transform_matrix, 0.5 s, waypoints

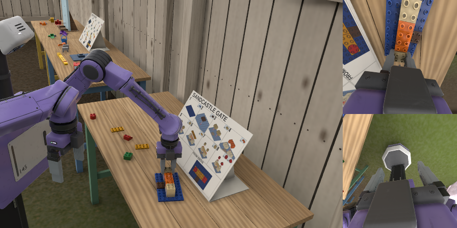R 341 -110 1011, 0 0 -100, 0 -100 0, 94. L 533 250 788, 0 0 -100, -92 -40 0, 30. Base. Camera 779 -699 1551, -22 86 -46, 96 28 6
right matrix: 1.000 0.001 0.001 0.341 0.001 -1.000 0.000 -0.110 0.001 0.000 -1.000 1.011; gripper: 0.094
left matrix: 0.402 -0.916 0.004 0.533 -0.916 -0.402 -0.005 0.250 0.006 -0.001 -1.000 0.788; gripper: 0.030
base: 0.000 0.000 0.000

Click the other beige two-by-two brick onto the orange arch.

right matrix: 1.000 0.001 0.001 0.341 0.001 -1.000 0.000 -0.109 0.001 0.000 -1.000 1.011
left matrix: 0.402 -0.916 0.003 0.534 -0.916 -0.402 -0.004 0.250 0.005 -0.001 -1.000 0.774; gripper: 0.000
